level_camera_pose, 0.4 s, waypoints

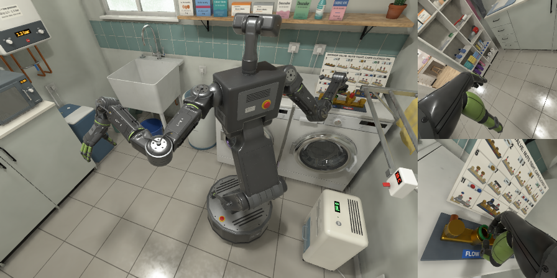R 833 780 1213, 13 99 1, 67 -9 73, 7, tips 18 31 107, 18 63 108, 7 43 71, -10 42 62, -21 39 57. L -511 616 613, 1 100 1, 80 -1 60, 96, tips 15 12 123, 21 -106 124, 4 -106 125, -13 -107 122, -28 -104 102. Base. Camera 1700, -4 68 73, 100 5 0
R708695553513599501567491573007t500500500i500500500m500500500r500500500l500500500 L372654403501600501580499560096t500500500i500500500m500500500r500500500l500500500 B500500500

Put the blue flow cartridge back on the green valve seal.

R709687553499600500568501573007t500501499i500501500m500501503r499500503l500500502
